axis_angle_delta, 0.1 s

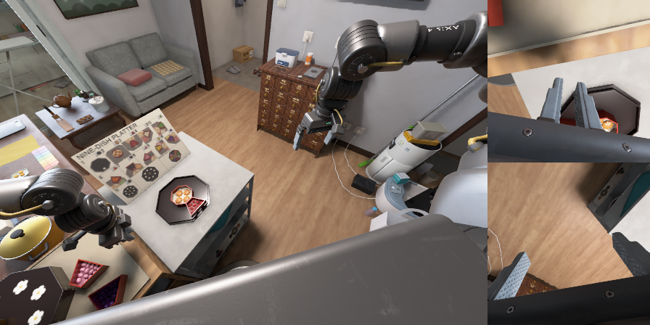R 454 -344 364, 0 0 -100, 0 100 0, 110. L 363 334 166, 0 0 -100, 96 27 0, 17. Base. Head -14 52. Camera 123 -18 770, 59 -15 -79, -24 -97 0

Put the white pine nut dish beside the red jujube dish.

right position: 0.0 0.0 0.0; rotation: -0.60 -0.80 -0.03 0.1
left position: -2.7 6.1 1.9; rotation: 0.01 0.02 -1.00 9.0
base: 0.0 0.0 0.0
